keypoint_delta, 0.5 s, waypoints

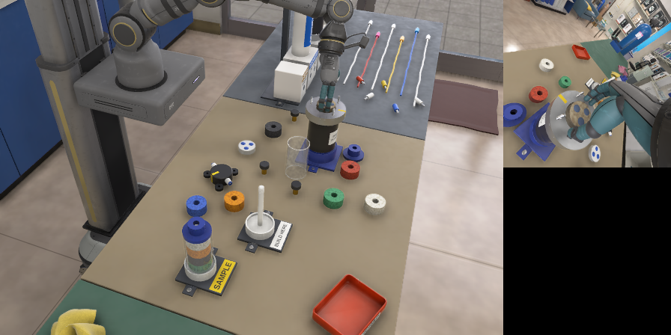R 199 651 997, 0 100 0, -26 0 -96, 57, tips 13 4 104, 18 73 105, 3 74 105. Base. Camera 830, 1 66 75, 100 -1 0

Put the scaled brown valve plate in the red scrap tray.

R499505499496501484506501518t500509500i500490500m500491500 B500500500
